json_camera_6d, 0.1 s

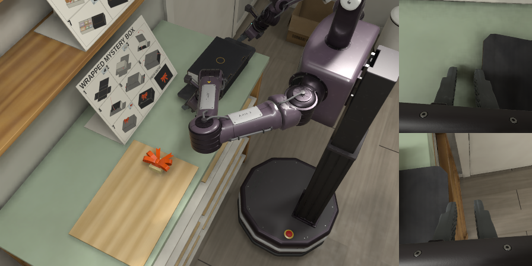R 197 -444 1855, -49 22 84, 52 -70 49, 23. L -51 -115 1616, -50 22 84, 52 -70 49, 22. Base. Camera 2192, 0 -57 -82
{"right": {"position": [0.197, -0.444, 1.855], "rotation": [-0.701, -0.677, -0.227, 0.519, -0.702, 0.488], "gripper": 0.023}, "left": {"position": [-0.051, -0.115, 1.616], "rotation": [-0.698, -0.676, -0.235, 0.516, -0.703, 0.489], "gripper": 0.022}, "base": [0.000, 0.000, 0.000]}

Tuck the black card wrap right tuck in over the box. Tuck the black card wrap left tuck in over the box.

{"right": {"position": [0.193, -0.447, 1.837], "rotation": [-0.698, -0.678, -0.229, 0.523, -0.702, 0.484], "gripper": 0.023}, "left": {"position": [-0.047, -0.127, 1.611], "rotation": [-0.698, -0.676, -0.235, 0.517, -0.704, 0.487], "gripper": 0.023}, "base": [0.000, 0.000, 0.000]}
